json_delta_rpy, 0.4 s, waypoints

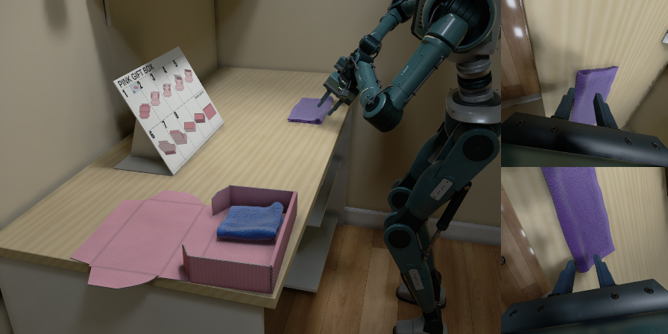R 422 -162 855, 55 16 -82, 83 -8 55, 35. L 417 35 855, 54 -19 -82, 82 -8 56, 35. Base. Camera 142 1682 1441, 29 -85 -44, -95 -31 -2

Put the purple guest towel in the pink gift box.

{"right": {"position": {"x": 26.9, "y": 2.6, "z": 7.9}, "rotation": {"roll": 3.0, "pitch": 9.1, "yaw": -13.1}, "grip": 0.36}, "left": {"position": {"x": -3.3, "y": -1.7, "z": 4.9}, "rotation": {"roll": 8.1, "pitch": 2.5, "yaw": -12.3}}, "base": {"forward": 0.0, "left": 0.1, "turn_left": 0.0}}
